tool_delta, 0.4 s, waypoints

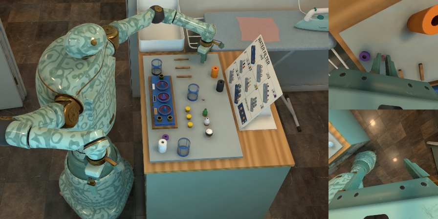R -183 1195 691, 0 100 0, -28 0 -96, 110. L 268 1503 1634, -1 100 1, -51 0 -86, 14. Base. Camera 2427, 2 77 64, 100 -3 0

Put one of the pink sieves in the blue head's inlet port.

R499500500500500500500 L440620460500501500498 B500500500
